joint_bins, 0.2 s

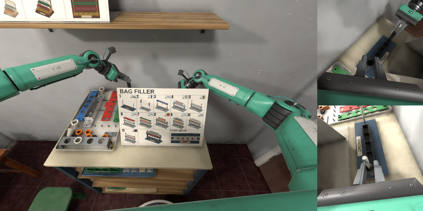R joints 68 37 -75 74 -69 58 -60, 716 -133 96, 10 71 -70, 99 -13 1, 19. L joints 93 39 -99 82 -62 43 -35, 743 115 222, 29 -65 -70, -91 -41 0, 18. Torso joints 656. Base. Camera 136 -6 628, 69 -6 -72, -8 -100 0

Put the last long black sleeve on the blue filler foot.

128 128 128 128 128 128 128 0 126 128 128 128 127 127 127 0 128 128 128 128
